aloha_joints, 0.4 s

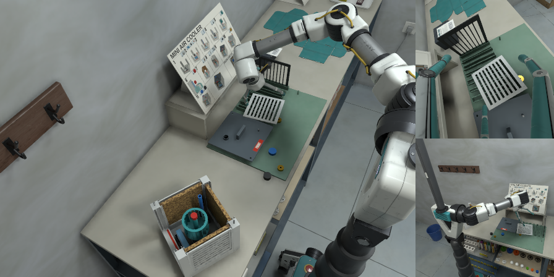R joints 99 50 -122 82 -112 86 93, 554 -488 151, -1 -60 -80, -54 67 -50, 175, tips 0 -97 200, 84 48 200, -84 48 200. Torso joints 494. Base. Camera 148 586 1217, 36 -52 -78, -87 -49 -7
[1.732, 0.870, -2.135, 1.431, -1.955, 1.510, 1.630, 1.00, 0.000, -0.097, 0.200, 0.084, 0.048, 0.200, -0.084, 0.048, 0.200, 0.494, 0.000, 0.000, 0.000]

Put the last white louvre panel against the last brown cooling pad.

[1.705, 1.012, -2.082, 1.390, -1.772, 1.329, 0.966, 1.00, 0.000, -0.096, 0.200, 0.084, 0.048, 0.200, -0.084, 0.048, 0.200, 0.494, 0.000, 0.000, 0.000]
